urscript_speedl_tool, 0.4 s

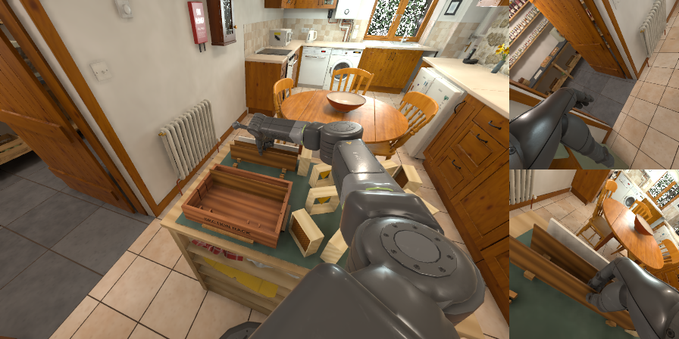R 35 517 710, 0 100 0, 33 0 94, 0, tips 15 39 125, 24 54 127, 6 54 125, -9 40 61, -20 39 56. L -627 85 0, 1 100 0, 64 0 -77, 96, tips 15 12 123, 21 -106 124, 4 -106 125, -13 -107 122, -28 -104 102. Base. Head -40 41. Camera 616, 0 66 75, 100 0 0

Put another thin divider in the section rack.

speedl(in_tool([0.000, -0.001, -0.051, 0.00, 0.00, 0.00]), a=5) # right
rq_move(255) # right
set_thumb([0.000, 0.000, 0.000]) # right
set_index([0.000, 0.000, 0.000]) # right
set_middle([0.000, 0.000, 0.000]) # right
set_ring([0.000, 0.000, 0.000]) # right
set_little([0.000, 0.000, 0.000]) # right
speedl(in_tool([-0.001, 0.001, 0.000, 0.00, 0.00, 0.00]), a=5) # left
rq_move(0) # left
set_thumb([0.000, 0.000, 0.000]) # left
set_index([0.000, 0.000, 0.000]) # left
set_middle([0.000, 0.000, 0.000]) # left
set_ring([0.000, 0.000, 0.000]) # left
set_little([0.000, 0.000, 0.000]) # left
set_base([0.000, 0.000, 0.000])
set_head([0.00, 0.00])
